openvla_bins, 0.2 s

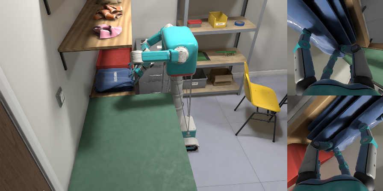R -126 -256 2026, -73 65 21, -62 -51 -60, 2, tips 0 -17 121, 75 0 122, 0 -2 123, -75 0 122. L -106 -135 1866, -72 66 22, 63 49 61, 0, tips 0 21 122, 75 0 122, 0 7 121, -75 0 122. Base. Camera 1112, -4 -79 -61

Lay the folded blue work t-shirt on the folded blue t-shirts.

132 132 131 130 130 125 0 128 128 128 128 128 128 128 128 128 128 128 128 133 132 130 128 130 128 1 128 128 128 128 128 128 128 128 128 128 128 128 128 128 128
